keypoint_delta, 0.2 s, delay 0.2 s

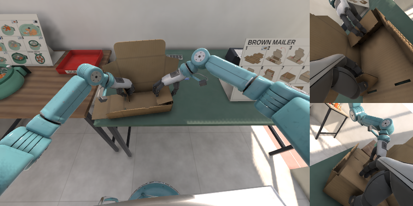R 53 446 394, -17 98 -5, -98 -17 -8, 61, tips 15 16 124, 21 89 125, 4 96 125. L -151 472 413, -9 98 16, -85 1 -52, 0, tips 16 -43 121, 22 -55 117, 6 -56 115. Base. Camera 512, 0 80 61, 100 0 0

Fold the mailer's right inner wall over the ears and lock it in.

R495502498478496511517502513t500511499i500493500m500494500 L499509500500499498500500498t501485493i500507497m499506497 B500500500
